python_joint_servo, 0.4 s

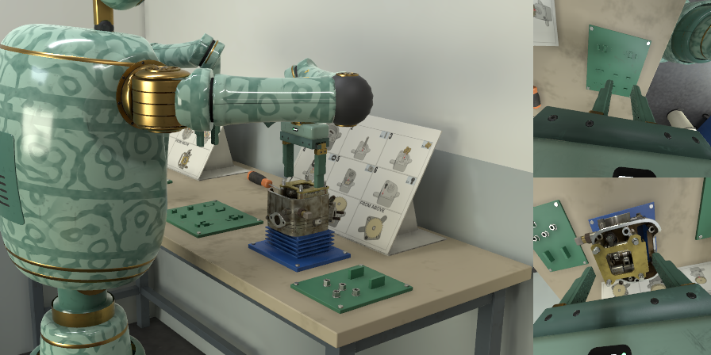R joints 98 38 -91 110 -125 108 37, 454 -147 179, 1 0 -100, 0 100 0, 94. L joints 94 41 -80 123 133 -122 34, 394 149 212, 0 1 -100, -100 0 0, 30. Torso joints 315. Base. Camera -551 -1404 606, 57 78 -26, 81 -58 1
right.servo_j([1.709, 0.668, -1.590, 1.917, -2.183, 1.877, 0.652])
right.gripper.move(0.094)
left.servo_j([1.635, 0.717, -1.392, 2.145, 2.329, -2.132, 0.587])
left.gripper.move(0.030)
torso.move(0.315)
base.move(0.000, 0.000, 0.000)

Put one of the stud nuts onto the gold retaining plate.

right.servo_j([1.808, 0.801, -1.635, 2.025, -2.112, 1.866, 0.220])
right.gripper.move(0.037)
left.servo_j([1.636, 0.716, -1.393, 2.146, 2.329, -2.132, 0.588])
